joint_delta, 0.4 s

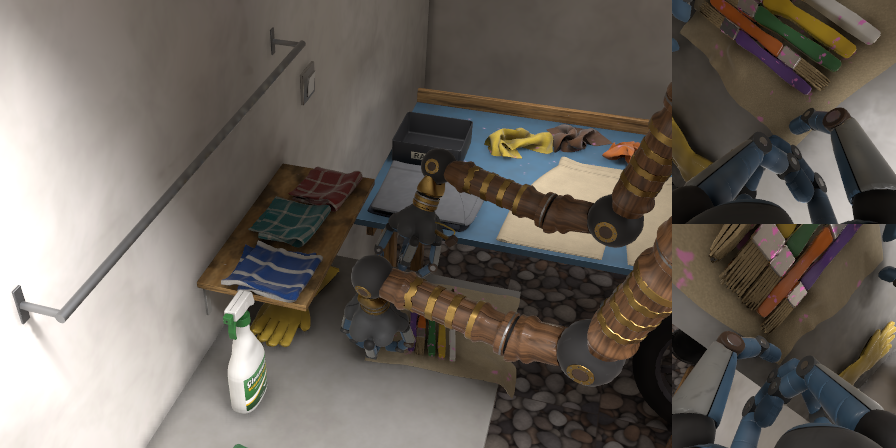R joints 12 9 6 84 25 -89 -30, 642 -287 933, 20 40 -90, 95 14 28, 28, tips 0 -19 166, -26 0 109, -4 29 180, 17 0 140. L joints -47 16 34 81 10 -87 14, 621 -47 938, 4 -33 -94, -100 -3 -3, 37, tips 0 24 170, -27 0 110, -2 -33 180, 15 0 140. Torso joints 666. Base. Camera 279 1205 2206, 27 -76 -59, -95 -32 -1

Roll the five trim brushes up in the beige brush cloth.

R482507483525435468572497t500499503i500500504m504496500r507500489 L502521486493451465520493t500495496i500500504m502503499r506500490 B500500500
